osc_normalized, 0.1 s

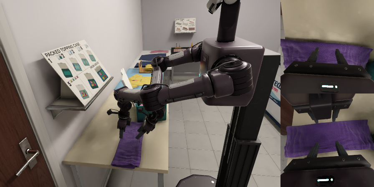R 475 -3 69, 61 0 -80, 0 -100 0, 56. L 578 -2 68, 16 0 -99, 0 -100 0, 56. Base. Camera 309 811 736, 15 -89 -43, -99 -15 -5

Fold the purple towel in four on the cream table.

[0.000, -0.002, -0.054, 0.000, 0.000, 0.000, -0.01, 0.001, -0.002, -0.055, 0.000, 0.000, 0.000, -0.01, 0.000, 0.000, 0.000]
